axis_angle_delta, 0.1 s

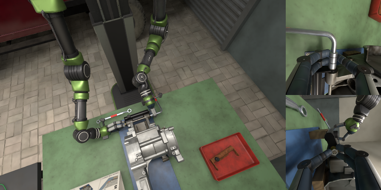R 478 -138 864, 1 100 1, -4 -1 100, 10, tips 0 -12 143, 12 15 146, -12 14 145. L 480 59 869, 48 12 -87, 88 -1 48, 14, tips 0 15 143, 12 -16 145, -12 -15 145. Base. Camera 721 -56 1682, -43 10 -90, 33 94 -5

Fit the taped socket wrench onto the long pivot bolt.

right position: -0.1 0.0 0.0; rotation: 0.01 1.00 0.02 23.4; gripper: 0.0; thumb: 0.0 0.9 -0.4; index: 0.0 -0.9 -0.4; middle: 0.0 -0.9 -0.3
left position: 0.0 -0.1 0.1; rotation: 0.21 -0.96 -0.19 0.1; gripper: 0.0; thumb: 0.0 -2.1 -1.0; index: 0.0 1.9 -0.8; middle: 0.0 1.9 -0.8
base: 0.0 0.0 0.0
